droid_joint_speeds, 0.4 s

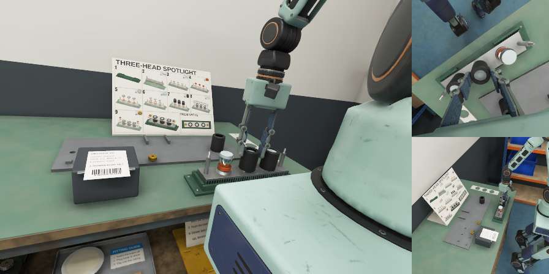R joints 48 22 34 133 -24 31 -157, 362 -105 99, 1 0 -100, 32 95 0, 46. Torso joints 363. Base. Camera -36 254 291, 83 -45 -33, -42 -90 15

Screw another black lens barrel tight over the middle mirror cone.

[-0.35, -0.08, -0.40, 0.02, 0.28, -0.07, 1.37, 0.72, 0.000, 0.000, 0.000, 0.000]
